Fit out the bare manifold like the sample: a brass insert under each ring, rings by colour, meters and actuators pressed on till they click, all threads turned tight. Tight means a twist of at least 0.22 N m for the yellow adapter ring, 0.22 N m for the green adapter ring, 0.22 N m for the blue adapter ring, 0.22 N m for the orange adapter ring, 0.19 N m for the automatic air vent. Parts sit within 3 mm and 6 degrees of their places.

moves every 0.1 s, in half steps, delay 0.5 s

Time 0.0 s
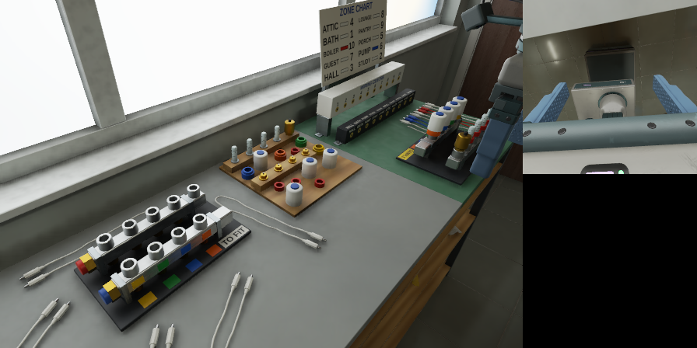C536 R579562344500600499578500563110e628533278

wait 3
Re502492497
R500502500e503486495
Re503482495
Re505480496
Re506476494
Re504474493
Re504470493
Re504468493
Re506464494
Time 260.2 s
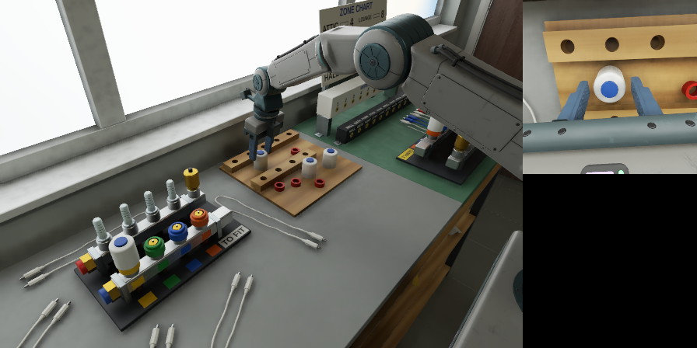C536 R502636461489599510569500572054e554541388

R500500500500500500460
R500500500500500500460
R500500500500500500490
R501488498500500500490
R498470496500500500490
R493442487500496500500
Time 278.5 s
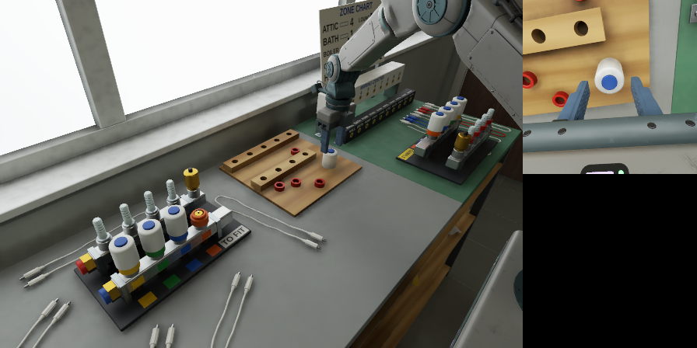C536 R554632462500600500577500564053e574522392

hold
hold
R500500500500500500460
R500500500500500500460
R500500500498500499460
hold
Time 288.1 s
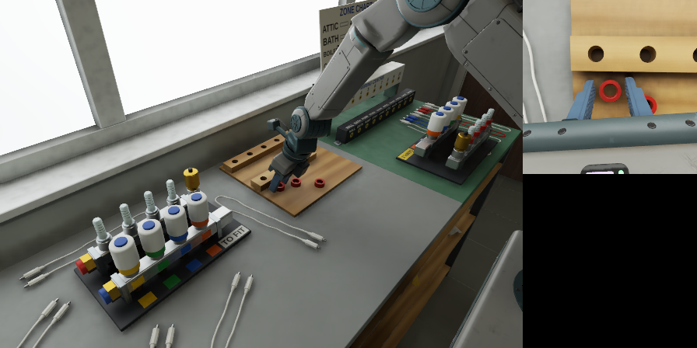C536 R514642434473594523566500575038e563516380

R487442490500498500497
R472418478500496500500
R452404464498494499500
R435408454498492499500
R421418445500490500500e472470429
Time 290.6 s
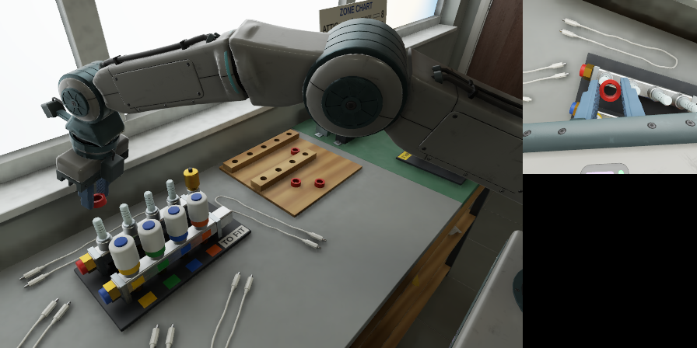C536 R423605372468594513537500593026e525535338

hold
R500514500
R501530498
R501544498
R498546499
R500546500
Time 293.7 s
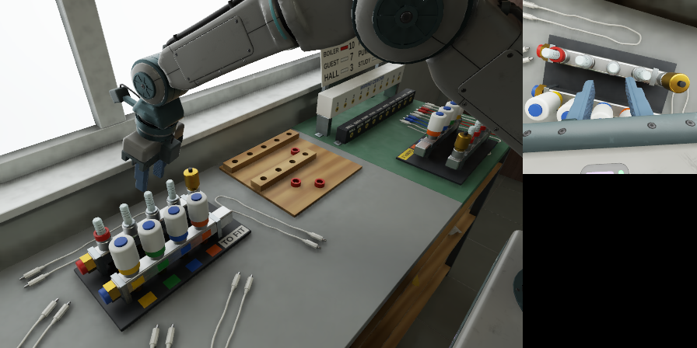C536 R453603391471595515546500589039e540511343

R611518570497516495500
R608524570497516495500
R608528570498516496500
R606534569498516496500
R605538567497514498500
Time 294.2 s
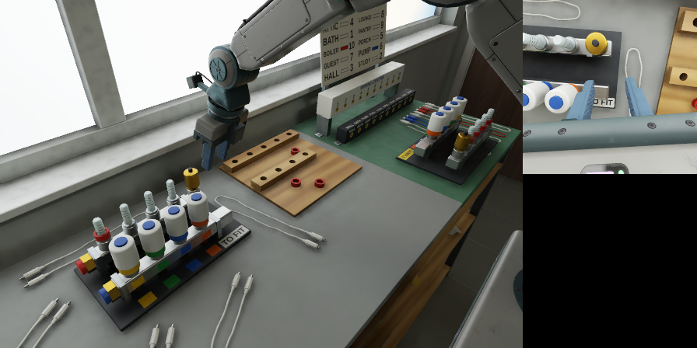C536 R482605410477596516559500581039e553502351

R597550564497512498500
R588560559497512498500
R565562544500510497500
R539554525500506497500
R515538510
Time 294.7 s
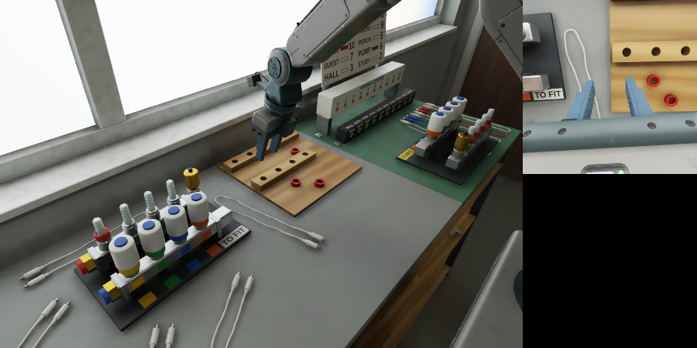C536 R511613429483597517570500571039e562501363

R505516504
hold
hold
hold
R498522499
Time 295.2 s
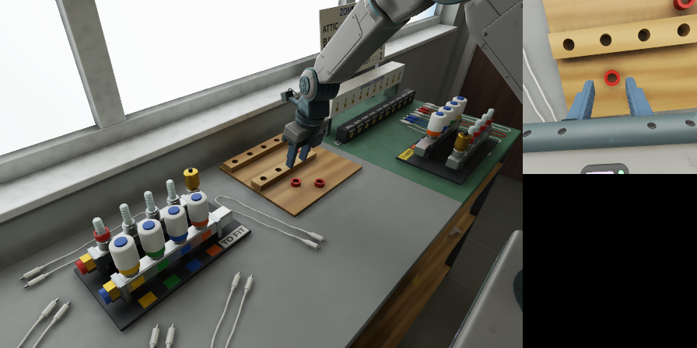C536 R526627438486598516575500566039e565507374

R500544500
R500556500
R499554502
R498544499
R500530500
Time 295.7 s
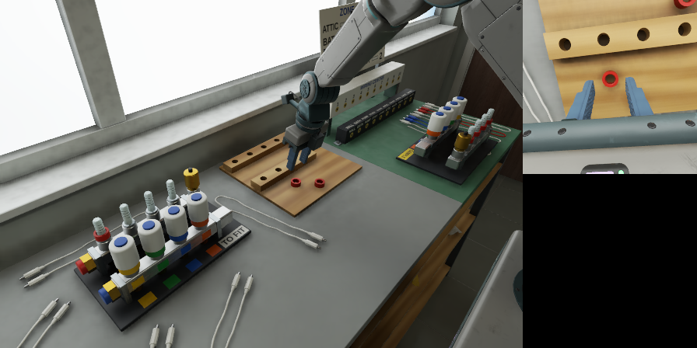C536 R526628439486598516575500566039e565508374

R500516500
hold
R501500498499502502500
hold
R500500500500500500500
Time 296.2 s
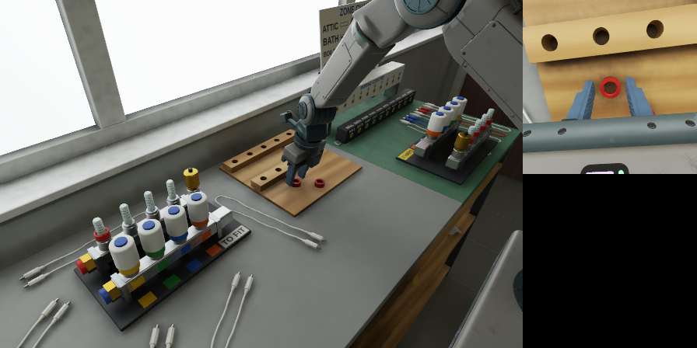C536 R526642438486598516575500566039e562516380

R500500500500500500485
R500500500500500500500
R500496500
R498480499e494488485
R494458495500498500496e497474475
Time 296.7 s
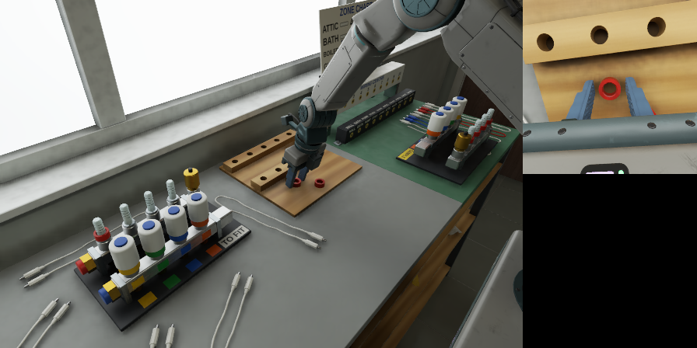C536 R526642438485598516575500566039e562516380

R478428485500496500500e500460462
R463408476500494500500
R442404464501490498500
R425412453501488498500
R412426446500488500500
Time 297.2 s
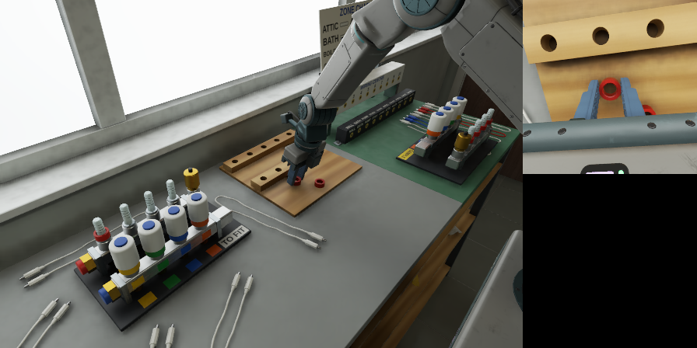C536 R526638438485598516575500566027e562514377

R408436443500486500500
R402444440500484500500
R399450438500484500500
R396458435500484500500
R396464435500484500500
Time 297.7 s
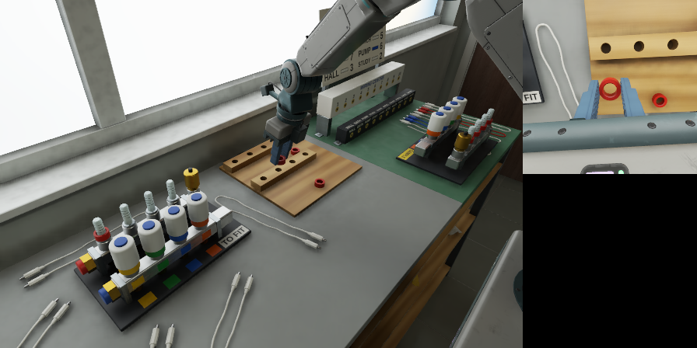C536 R511617429484598516570500572027e560504365

R394472434499484502500
R391476435499484502500
R391482435500484500500
R391488435500484500500
R392496433500486500500
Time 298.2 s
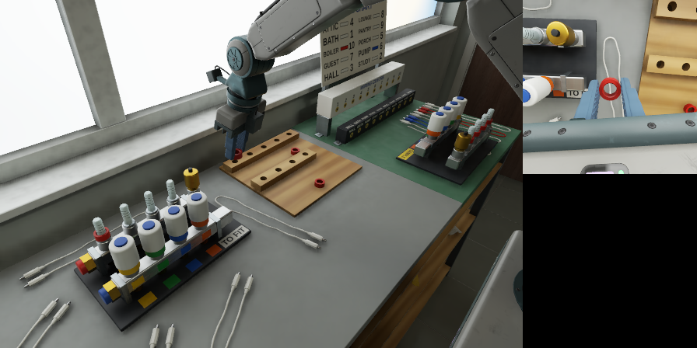C536 R484603413483598513558499581027e553503354

R393504436499488502500
R397516437499490502500
R408530445500490503500
R437538463502492501500
R468536482
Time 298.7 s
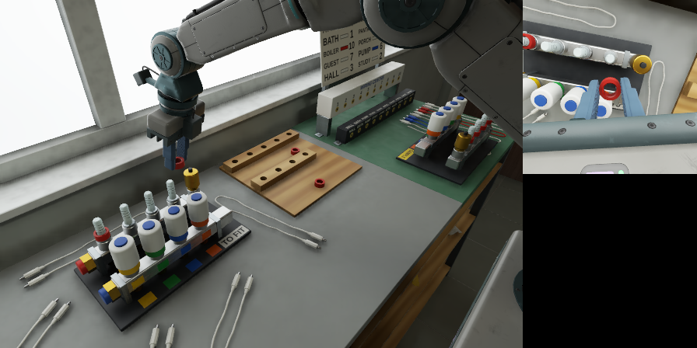C536 R453598393481598510545500589027e538516347

R489520494
R496506499
hold
hold
hold
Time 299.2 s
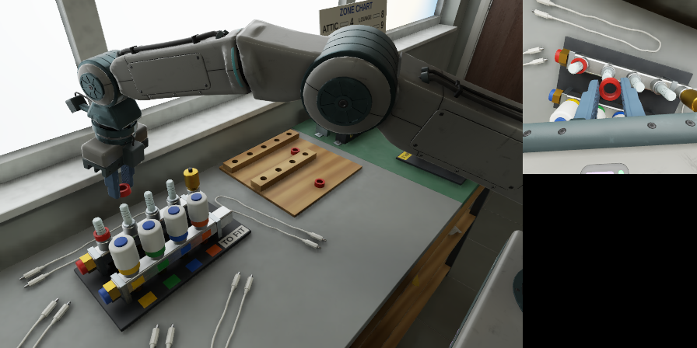C536 R433606381481598508538500593027e526538345

hold
R502498501
hold
hold
hold
R500516500500498500500
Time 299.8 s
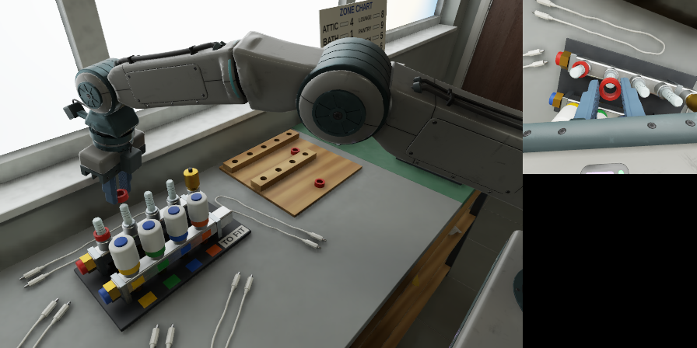C536 R432607381480598508538500593027e526539345

R500532500
R500544500
R500544500
R501544498
R500542500
R500536500
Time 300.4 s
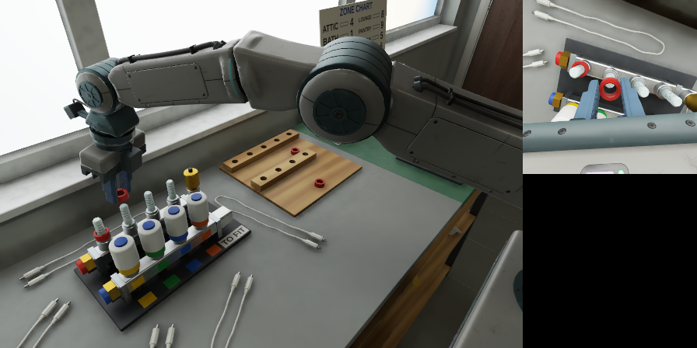C536 R432608381480598508537500593027e526539345

R500528500
R500516500
hold
hold
R500500500500500500510
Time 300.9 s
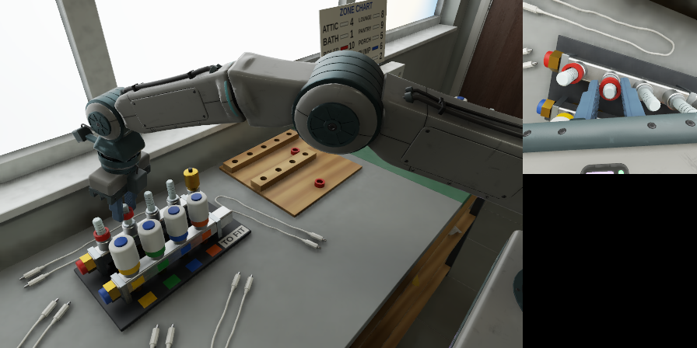C536 R432619381480598508537500593026e525543345

hold
hold
hold
R502488501
R502468501
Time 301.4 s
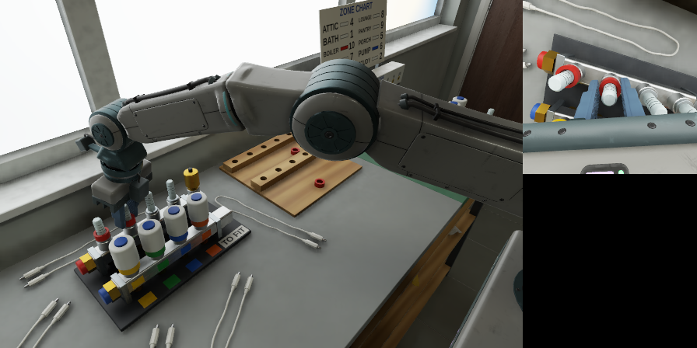C536 R432623381480598508537500593026e524545345

R505446504
R513430506
R536428518500502500500
R571440536500506500500e542400498
R598458550498510499500e556394501
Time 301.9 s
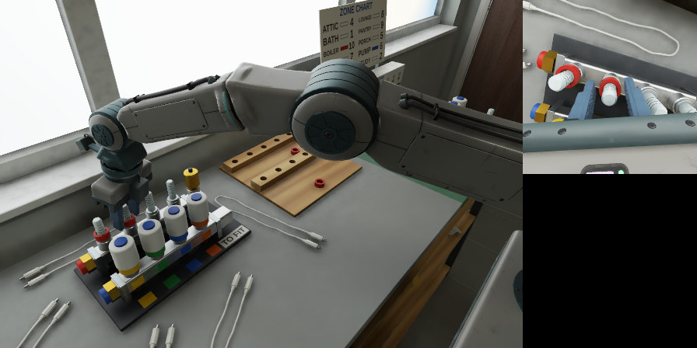C536 R432622381480598508537500593036e525543345

R612474555498514499500
R617488559498516499503
R618496560498516496500
R618500560498516496500
R618504560500518497500
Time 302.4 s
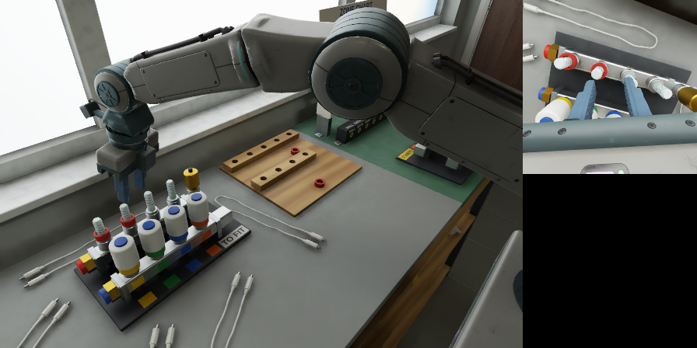C536 R440607385480598509539500592036e530528345

R618508560500520497500
R617512559498520496500
R615516560497520498500
R615518560497520498500
R617522559500518497500
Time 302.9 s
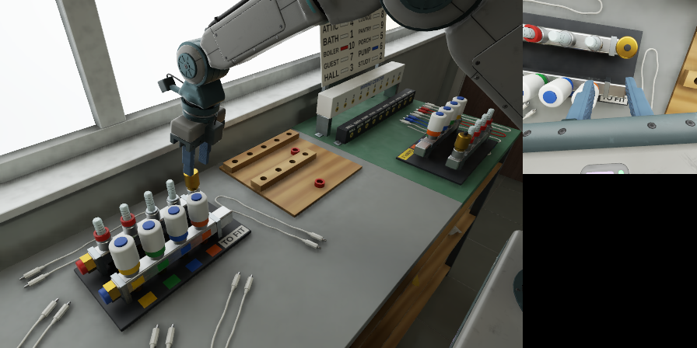C536 R474603402483598510553500585039e549504349

R614528559500518497500
R612534558498518499500
R611540557498516499500
R603548553498514499500
R594560549498512499500e516524548
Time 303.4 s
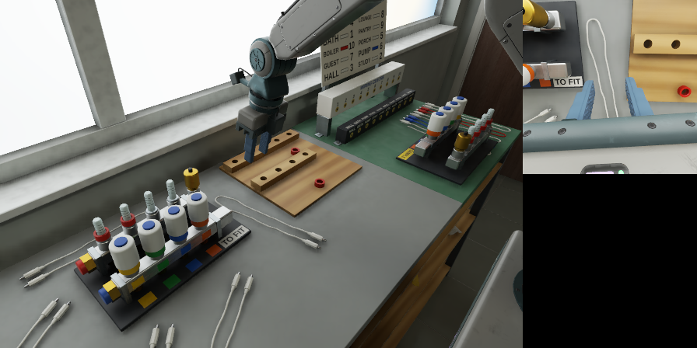C536 R506607418487598511568501573039e561498357

R571562536498510499500e507528543
R541554522500508497500e502526537
R517536508e500518523
R506518502e498510509
R500504500e497502500
